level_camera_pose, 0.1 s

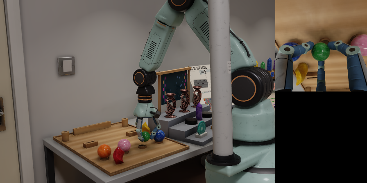R 23 414 1210, -1 100 0, -100 -1 -3, 36, tips 0 -27 146, 22 13 146, -23 14 146. Base. Camera 469, 0 18 98, 100 2 0
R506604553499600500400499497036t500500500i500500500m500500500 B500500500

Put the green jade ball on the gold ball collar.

R515597556499600500400499501022t500520491i475485486m525486486
